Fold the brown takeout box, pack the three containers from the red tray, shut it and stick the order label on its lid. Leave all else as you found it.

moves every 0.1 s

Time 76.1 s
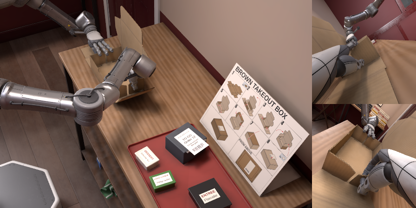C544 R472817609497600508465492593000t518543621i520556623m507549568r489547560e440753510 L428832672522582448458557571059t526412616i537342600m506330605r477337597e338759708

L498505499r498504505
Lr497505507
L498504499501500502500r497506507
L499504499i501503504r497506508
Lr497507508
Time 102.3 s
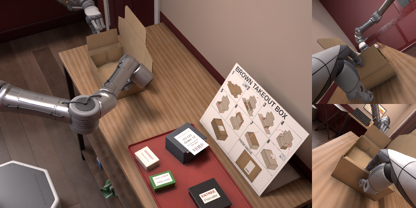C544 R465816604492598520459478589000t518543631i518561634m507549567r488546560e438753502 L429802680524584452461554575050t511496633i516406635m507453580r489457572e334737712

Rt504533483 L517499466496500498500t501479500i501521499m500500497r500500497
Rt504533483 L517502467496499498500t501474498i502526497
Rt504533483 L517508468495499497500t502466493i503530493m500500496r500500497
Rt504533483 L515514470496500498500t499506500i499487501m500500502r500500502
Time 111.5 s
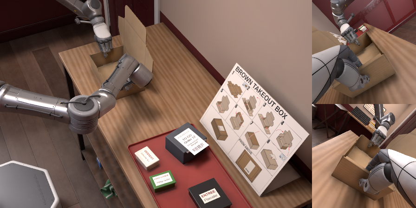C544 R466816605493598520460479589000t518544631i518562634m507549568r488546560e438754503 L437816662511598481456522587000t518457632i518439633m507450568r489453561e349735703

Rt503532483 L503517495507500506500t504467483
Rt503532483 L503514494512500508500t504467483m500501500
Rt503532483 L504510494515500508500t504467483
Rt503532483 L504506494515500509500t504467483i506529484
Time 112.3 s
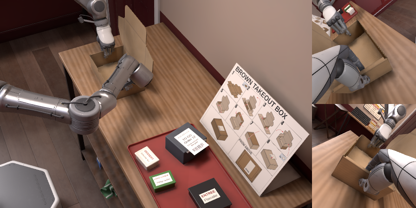C544 R466817605493598520460479589000t518544631i518562634m507549567r488546560e438754502 L438816661494599511455488588000t517460633i518441632m507451568r489453561e361718691

Rt503531483 Lt505463480
Rt503531483 L501501500498500498500t505463481e496510507
Rt503531483 L501501501491500495500t505464480e486524519
Rt503531484 L500501503485500492500t505463480
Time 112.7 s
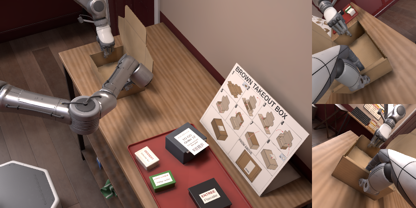C544 R466817605493598520460479589000t518544631i518562634m507549568r488546560e438754502 L438815661497600507455492589000t517460633i518441632m507451568r489453561e358721694

Rt503531484 L499501504482500491500t505463480
Rt503531484 L499502504481500491500t505463480
Rt503531484 L499502504481500491500t505464481i506528484
Rt503531484 L499502504481500490500t505465481
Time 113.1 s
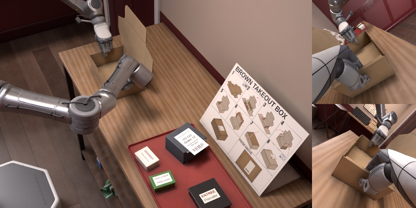C544 R466817605493598520460479589000t518544631i518562634m507549567r488546560e438754502 L437815662507599485455517588000t517458633i518440633m507451568r489453561e348735704

Rt503531484 L499503504481500490500t504466482
Rt503531484 L499503504481500490500t504466482i506530483
Rt503531484 L500502504481500490500t504468483i507532482
Rt503531484 L500502503484499492500t504469483i507533481
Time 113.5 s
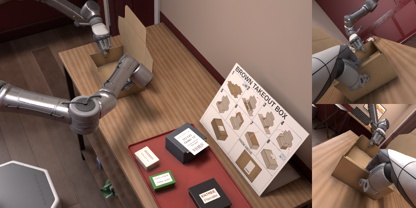C544 R466817605493598520460479589000t518544631i518562634m507549567r488546560e438754502 L437816663522588458461548579000t518456632i518437634m507451568r489453561e341751707

Rt503531484 L500501502490499495500t503469484i506533482
Rt503531484 L501500500497500499500t503469484
Rt503531484 L502499498505500503500t503470484
Rt503531484 L502498496511500506500t503470485i506534481
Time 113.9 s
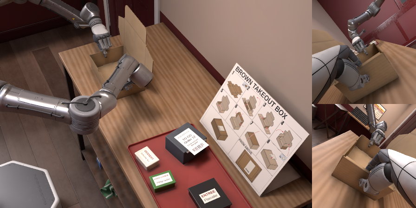C544 R466817605493598520460479589000t518544631i518562634m507549568r488546560e438754502 L437816663523587456461550577000t518456631i518436634m507451568r489453561e340752708

Rt503531484 L503498495513500508500t503470485
Rt503531484 L503498495514500508500t503470485i506534480
Rt503531484 L503499495515500508500t503470485
Rt503531484 L503499496513500507500t503469484
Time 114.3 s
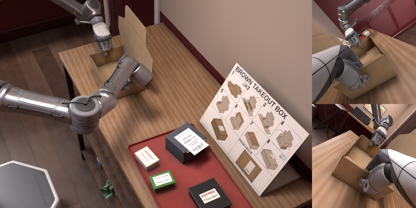C544 R466817605493598520460479589000t518544631i518562634m507549567r488546560e438754502 L437816662513596475456528585000t517457632i518438633m507451568r489453561e345740706

Rt503531484 L502499497508500504500t504468484i506532482
Rt503531484 Lt504467483i506531482
Rt503531484 Lt504467483
Rt503531484 Lt504467483
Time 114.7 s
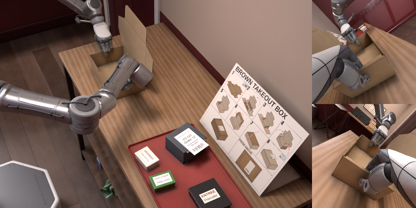C544 R466817605493598520460479589000t518544631i518562634m507549567r488546560e438754502 L437815662510598482455521587000t517458632i518439633m507451568r489453561e347736704

Rt503531484 L501503499t504467483
Rt503531484 L501509499t504467483
Rt503531484 L501514499t504467483
Rt503531484 L501519499t504467483
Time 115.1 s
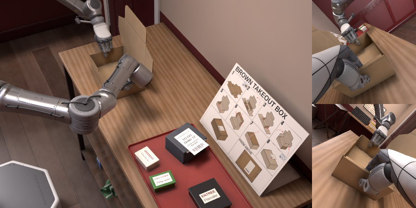C544 R466817605493598520460479589000t518544631i518562634m507549568r488546560e438754502 L437816662511598481455521587000t517457632i518439633m507451568r489453561e347737704

Rt503531484 L501522499t504467482i506530484
Rt503531484 L501522499t504467483
Rt503531484 Lt504467483
Rt503531484 L501522499t504467483
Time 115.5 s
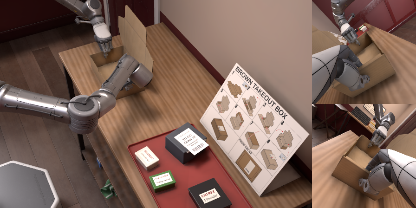C544 R466817605493598520460479589000t518544631i518562634m507549568r488546560e438754503 L437816662511598481456522587000t518457632i518439633m507451567r489453561e348738704

Rt503531484 Lt504467483
Rt503531484 Lt504467483
Rt503531484 Lt504467483
Rt503531484 Lt504467483
Rt503531484 L501523498t504467483
Rt503531484 Lt504467483
Rt503531484 Lt504467483
Rt503531484 Lt504467483
Rt503531484 Lt504467483
Rt503531484 Lt504467483
Rt503531484 Lt504467483
Rt503531484 Lt504467483
Rt503531484 Lt504467483
Rt503531484 Lt504467483
Rt503531484 Lt504467483
Rt503531484 L501524498t504467483
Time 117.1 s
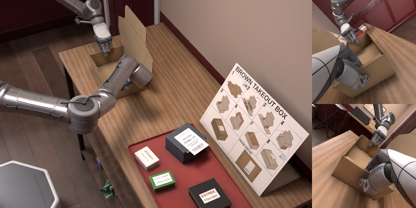C544 R466817605493598520460479589000t518544631i518562634m507549568r488546560e438754503 L437816662511598481456522587000t517457632i518439633m507451567r489453561e347738704

Rt503531484 Lt504467483
Rt503531484 Lt504467483
Rt503531484 L501523498t504467483
Rt503531484 Lt504467483
Rt503531484 Lt504467483
Rt503531484 Lt504467483
Rt503531484 Lt504467483
Rt503531484 Lt504467483
Rt503531484 Lt504467483
Rt503531484 L502522498502501503500t504467483
Rt503531484 L503519497507500506500t504467483
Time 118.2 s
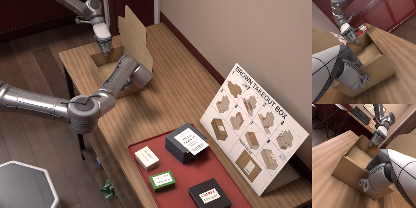C544 R466817605493598520460479589000t518544631i518562634m507549568r488546560e438754503 L437816662511598482456521587000t518457632i518439633m507451567r489453561e348738704

Rt503531484 L503515495512500508500t504467483
Rt503531484 L504511495515500509500t504467483
Rt503531484 L504508495516500509500t504467483
Rt503531484 L504504495516500509500t504466482i506529484
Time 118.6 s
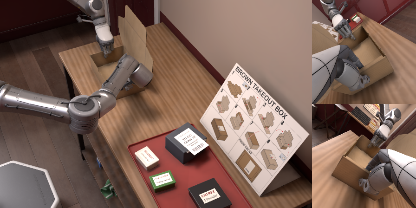C544 R466817605493598520460479589000t518544631i518562634m507549568r488546560e438754502 L438816662500600500455500589000t517459633i518440632m507451568r489453561e355727698

Rt503531484 L503502497513500507500t504465481
Rt503531484 L503502499508500504500t505464481i506527485
Rt503531484 Lt505463481
Rt503531484 Lt505463480
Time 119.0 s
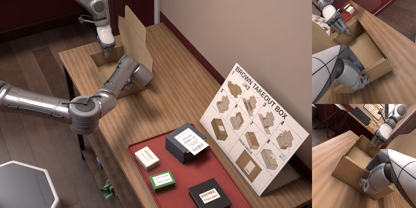C544 R466817605493598520460479589000t518544631i518562634m507549568r488546560e438754502 L438816661494599512455487588000t517460633i518442632m507451568r489453561e360721692

Rt503531484 L501503501498500499500t505463480
Rt503531484 L500503502491500496500t505463480
Rt503531484 L500502504485500492500t505463480i505526486
Rt503531484 L499503505482500491500t505463480
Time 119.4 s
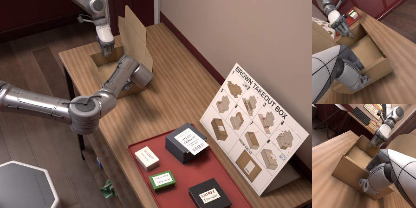C544 R466817605493598520460479589000t518544631i518562634m507549568r488546560e438754502 L438816662500600501454499589000t517460633i518441632m507451568r489453561e355726698

Rt503531484 L499503505482500490500t505463480
Rt503531484 L499503504482500490500t504465481i505528484
Rt503531484 L499504504481500490500t504465482
Rt503531484 L499504504481500491500t504466482
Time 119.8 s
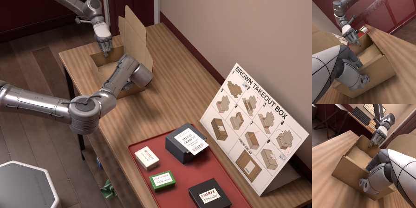C544 R466817605493598520460479589000t518544631i518562634m507549568r488546560e438754502 L437816662513596476456528586000t517458632i518439633m507451568r489453561e345740706

Rt503531484 L499504504481500490500t504466482
Rt503531484 L499504504481500490500t504468483i506532482
Rt503531484 L499503503483500492500t504469484i506533481
Rt503531484 L500502502490500495500t503470484i506533481
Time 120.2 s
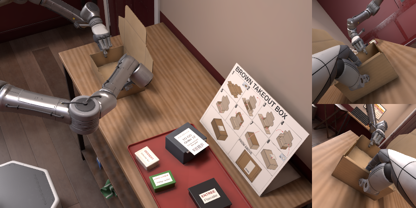C544 R466817605493598520460479589000t518544631i518562634m507549568r488546560e438754502 L437816663524585453461552576000t518456632i518436634m507451568r489453561e340755707

Rt503531484 L501501500498500499500t503470485
Rt503531484 L502500498505500503500t503470485
Rt503531484 L503499497510500506500t503471485
Rt503531484 L503499496513500507500t503471485
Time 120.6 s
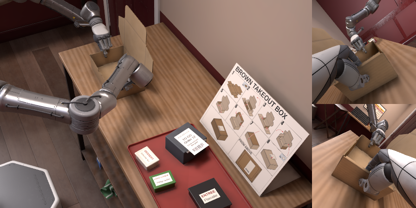C544 R466817605493598520460479589000t518544631i518562634m507549568r488546560e438754502 L437816663521589460460545580000t518456631i518436634m507451568r489453561e341751707

Rt503531484 L503499495514500508500t503471485i507535480
Rt503531484 L504499495515500508500t503471485
Rt503531484 L503500495513500507500t503470485
Rt503531484 L503500497508499504500t503469484i507532481
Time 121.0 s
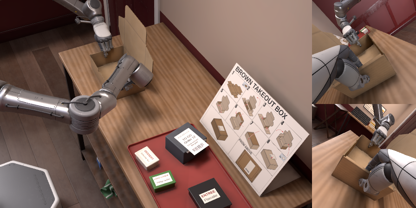C544 R466817605493598520460479589000t518544631i518562634m507549568r488546560e438754502 L437816662511597479456524587000t517457632i518439633m507451568r489453561e346739705

Rt503531484 L502501499t503468483
Rt503531484 Lt503467483i506531482
Rt503531484 Lt503467483
Rt503531484 L501503500t503467483
Rt503531484 L501509499t504467483i506531482
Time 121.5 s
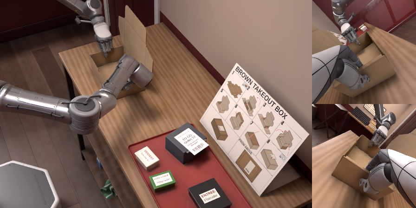C544 R466817605493598520460479589000t518544631i518562634m507549568r488546560e438754502 L438816662510598482455521587000t517458632i518439633m507451568r489453561e347737705

Rt503531484 L501515499t504468483
Rt503531484 L501520499t503468483
Rt503531484 L501524499500501501500t504466482i506530484
Rt503531484 Lt504467482
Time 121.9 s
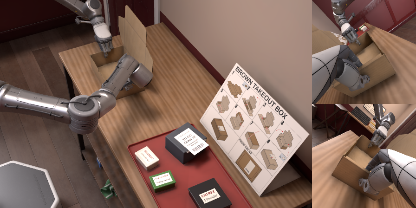C544 R466817605493598520460479589000t518544631i518562634m507549568r488546560e438754502 L438816662511598481455522587000t517457632i518439633m507451567r489453561e347739704

Rt503531484 L501524499t504467483
Rt503531484 Lt504467483
Rt503531484 Lt504467483
Rt503531484 Lt504467483
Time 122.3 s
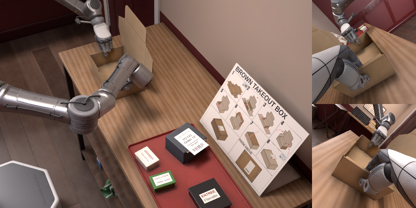C544 R466817605493598520460479589000t518544631i518562634m507549568r488546560e438754503 L438816662511598481456522587000t518457632i518439633m507450567r489453561e347739704

Rt503531484 Lt504467483
Rt503531484 Lt504467483
Rt503531484 Lt504467483
Rt503531484 Lt504467483
Rt503531484 Lt504467483
Rt503531484 L501524499t504467483
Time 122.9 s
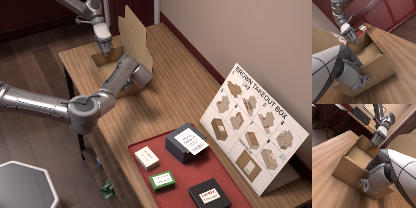C544 R466817605493598520460479589000t518544631i518562634m507549568r488546560e438754503 L438816662511598481456522587000t518457632i518439633m507450567r489453561e347739704

Rt503531484 Lt504467483
Rt503531484 Lt504467483
Rt503531484 Lt504467483
Rt503531484 Lt504467483
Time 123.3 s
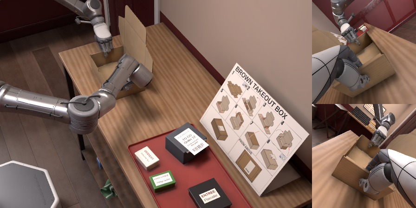C544 R466817605493598520460479589000t518544631i518562634m507549568r488546560e438754503 L438816662511598481456522587000t518457632i518439633m507450567r489453561e347739704

Rt503531484 Lt504467483
Rt503531484 Lt504467483
Rt503531484 Lt504467483
Rt503531484 Lt504467483
Rt503531484 L502525499t504467483
Rt503531484 Lt504467483
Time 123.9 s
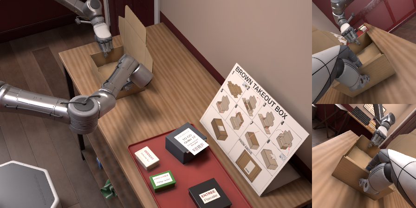C544 R466817605493598520460479589000t518544631i518562634m507549568r488546560e438754503 L438816662511598481456522587000t518457632i518439633m507450568r489453561e348739704

Rt503531484 Lt504467483
Rt503531484 L501524499t504467483
Rt503531484 Lt504467483
Rt503531484 Lt504467483
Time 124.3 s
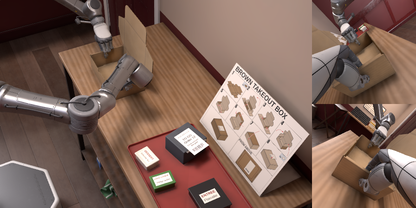C544 R466817605493598520460479589000t518544631i518562634m507549568r488546560e438754503 L438816662511598481456522587000t518457632i518438633m507450568r489453561e347739704

Rt503531484 Lt504467483
Rt503531484 Lt504467483
Rt503531484 Lt504467483
Rt503531484 Lt504467483
Rt503531484 L502522498503500503500t504467483
Rt503531484 L503518497508500506500t504467483
Rt503531484 L503515495513500509500t504467483
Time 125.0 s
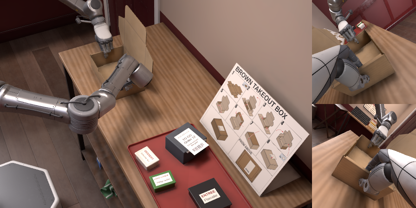C544 R466817605493598520460479589000t518544631i518562634m507549568r488546560e438754502 L438816662507599488455514588000t518457632i518439633m507451567r489453561e349736703

Rt503531484 L504511495515500509500t504467483
Rt503531484 L504507495515500509500t504467483
Rt503531484 L504504495515500509500t504466482i506529484
Rt503531484 L503502497512500507500t504465481
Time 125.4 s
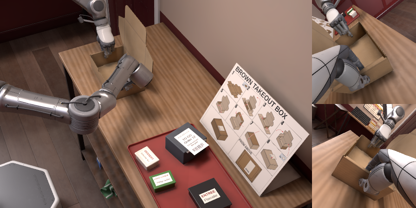C544 R466817605493598520460479589000t518544631i518562634m507549568r488546560e438754502 L438816662497600506455493589000t517459633i518441632m507451568r489453561e357725695

Rt503531484 L502502498507500503500t505464481
Rt503531484 Lt505463480i506527485
Rt503531484 Lt505463480
Rt503531484 L501503501496500499500t505463480
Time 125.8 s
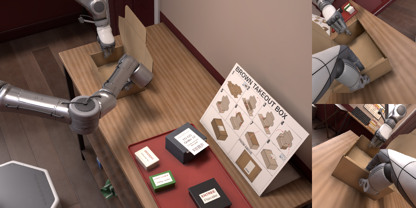C544 R466817605493598520460479589000t518544631i518562634m507549568r488546560e438754502 L438816661495599512455487588000t517460633i518441632m507451568r489453561e359721693

Rt503531484 L500503502490500495500t505463480
Rt503531484 L499502504484500492500t505463480
Rt503531484 L499503505482500491500t505463480
Rt503531484 L499503505481500490500t505464480
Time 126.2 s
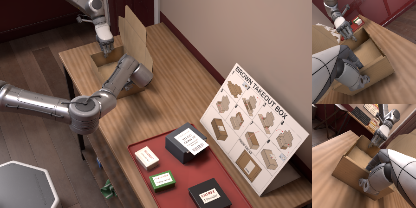C544 R466817605493598520460479589000t518544631i518562634m507549568r488546560e438754502 L438816662505599490455511589000t517459633i518440633m507451568r489453561e352731701

Rt503531484 L499503504481500490500t505464481
Rt503531484 L499504504481500490500t505465481
Rt503531484 L499504505481500490500t504466482i506529484
Rt503531484 L499504504481500490500t504466482i506530483
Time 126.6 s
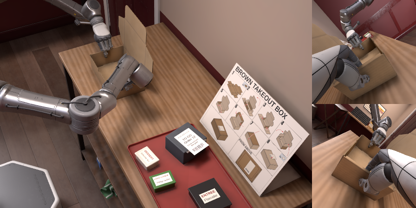C544 R466817605493598520460479589000t518544631i518562634m507549568r488546560e438754502 L437816663518592465459539582000t518457632i518437634m507451568r489453561e343746707

Rt503531484 L500504504481500491500t504468483i507532482
Rt503531484 L500503503485500492500t504469483
Rt503531484 L500502502491499495500t503469484i506533482
Rt503531484 L501501500499499500500t503470485
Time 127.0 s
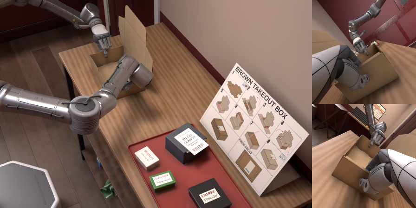C544 R466817605493598520460479589000t518544631i518562634m507549568r488546560e438754502 L437816663525584453462554575000t518456631i518435634m507451568r489453561e339757707

Rt503531484 L502500498506500504500t503470485
Rt503531484 L503500497511501507500t503470485
Rt503531484 L503500496513500508500t503470485i506535481
Rt503531484 L503500495515500508500t503470485
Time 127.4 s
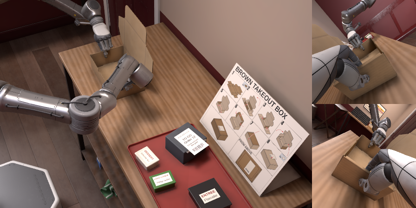C544 R466817605493598520460479589000t518544631i518562634m507549568r488546560e438754502 L437816663517592466458538582000t518456632i518437634m507451568r489453561e342748707

Rt503531484 L503500495515500508500t503470485
Rt503531484 L503500496512500506500t503469484i506533481
Rt503531484 Lt504468483
Rt503531484 L501501499502500501500t504467483i506531482
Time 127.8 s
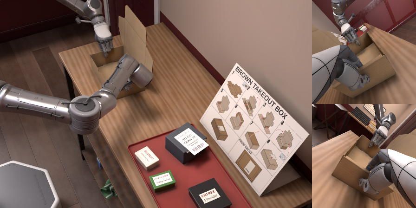C544 R466817605493598520460479589000t518544631i518562634m507549568r488546560e438754502 L438816662510598481456521587000t517458632i518439633m507451568r489453561e347739705

Rt503531484 L501502500t504467482i506530482
Rt503531484 Lt504467482
Rt503531484 L501505500t504467482
Rt503531484 L501510499t504467483
Rt503531484 L501516499t504467483
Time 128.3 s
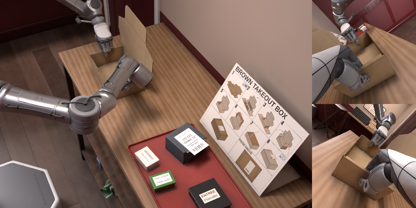C544 R466817605493598520460479589000t518544631i518562634m507549568r488546560e438754502 L438816662510598481456521587000t517458632i518439633m507451568r489453561e347739705

Rt503531484 L501522499t504467483
Rt503531484 L501524499t504466482i506529484
Rt503531484 Lt504466482
Rt503531484 Lt504467482
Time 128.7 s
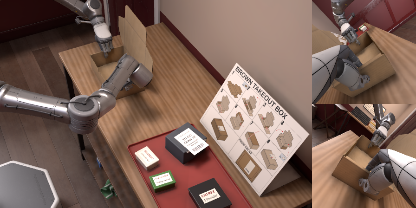C544 R466817605493598520460479589000t518544631i518562634m507549568r488546560e438754503 L438816662511598482456521587000t517457632i518438633m507450568r489453561e347740704

Rt503531484 Lt504467483
Rt503531484 Lt504467483
Rt503531484 L501523499t504467483
Rt503531484 Lt504467483
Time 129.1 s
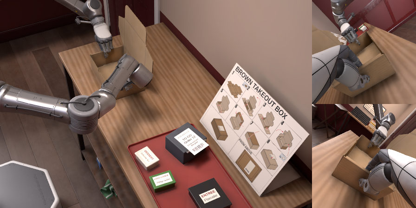C544 R466817605493598520460479589000t518544631i518562634m507549568r488546560e438754503 L438816662511598482456521587000t518457632i518438633m507450568r489453561e347740704

Rt503531484 Lt504467483
Rt503531484 L501524499t504467483
Rt503531484 Lt504467483
Rt503531484 Lt504467483
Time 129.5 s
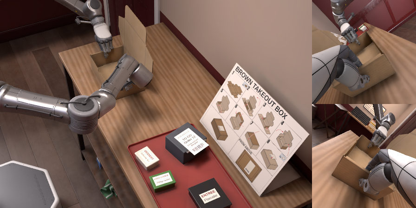C544 R466817605493598520460479589000t518544631i518562634m507549568r488546560e438754503 L438816662511598482456521587000t518457632i518438633m507450568r489453561e347740704

Rt503531484 Lt504467483
Rt503531484 Lt504467483
Rt503531484 Lt504467483
Rt503531484 Lt504467483
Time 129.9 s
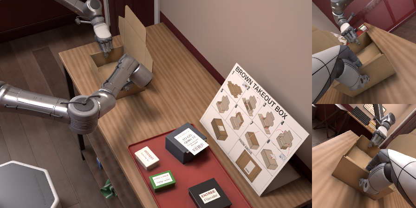C544 R466817605493598520460479589000t518544631i518562634m507549568r488546560e438754503 L438816662511598482456521587000t518457632i518438633m507450568r489453561e347740704

Rt503531484 Lt504467483
Rt503531484 Lt504467483
Rt503531484 Lt504467483
Rt503531484 Lt504467483
Rt503531484 Lt504467483
Rt503531484 Lt504467483
Rt503531484 Lt504467483
Rt503531484 L502525499t504467483
Rt503531484 Lt504467483
Rt503531484 L501524499t504467483
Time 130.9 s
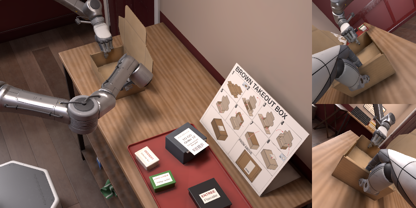C544 R466817605493598520460479589000t518544631i518562634m507549568r488546560e438754503 L438816662511598482456521587000t518457632i518438633m507450568r489453561e347740704

Rt503531484 Lt504467483
Rt503531484 Lt504468483
Rt503531484 Lt504468483
Rt503531484 Lt504468483
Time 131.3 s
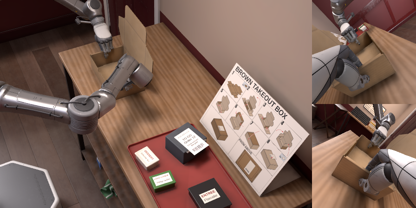C544 R466817605493598520460479589000t518544631i518562634m507549568r488546560e438754503 L438816662511598482456521587000t518457632i518438633m507450568r489453561e347740704

Rt503531484 L502522498503500503500t504468483
Rt503531484 L503518497508500506500t504468483
Rt503531484 L503514495512500508500t504468483
Rt503531484 L504510495514500509500t504468483
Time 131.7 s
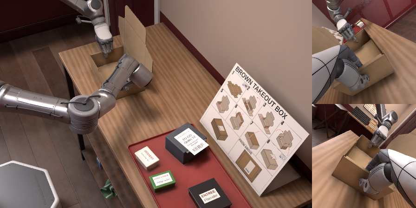C544 R466817605493598520460479589000t518544631i518562634m507549568r488546560e438754502 L438816662506599491455511589000t518457631i518438633m507451567r489453561e351734702

Rt503531484 L504506495515500509500t504467483
Rt503531484 L503503495515500509500t504467483
Rt503531484 L503501496512500507500t504466482
Rt503531484 L502501498507500504500t505465482
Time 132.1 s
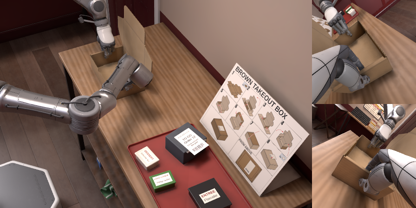C544 R466817605493598520460479589000t518544631i518562634m507549568r488546560e438754502 L438816662495599510455489589000t517459633i518440632m507451568r489453561e359724694

Rt503531484 Lt505464481i506527485
Rt503531484 Lt505464481
Rt503531484 L501502500496500498500t505464481
Rt503531484 L500501502489500495500t505464481
